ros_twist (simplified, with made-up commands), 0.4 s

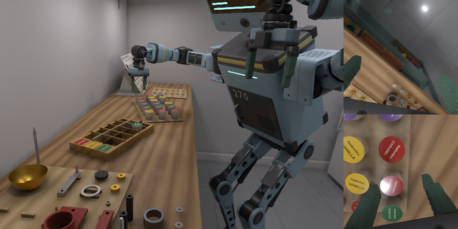R 420 -565 115, 0 0 -100, 100 6 0, 60. L 385 311 327, 0 0 -100, 0 100 0, 110. Base. Camera 888 750 421, -44 -84 -31, -89 45 5

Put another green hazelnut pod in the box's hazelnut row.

right_twist: {linear: {x: -0.069, y: -0.177, z: -0.001}, angular: {x: 0.00, y: 0.00, z: 0.08}}
right_gripper: {position: 0.060}
left_twist: {linear: {x: 0.000, y: 0.000, z: 0.000}, angular: {x: 0.00, y: 0.00, z: 0.00}}
left_gripper: {position: 0.110}
cmd_vel: {linear: {x: 0.000, y: 0.000}, angular: {z: 0.000}}
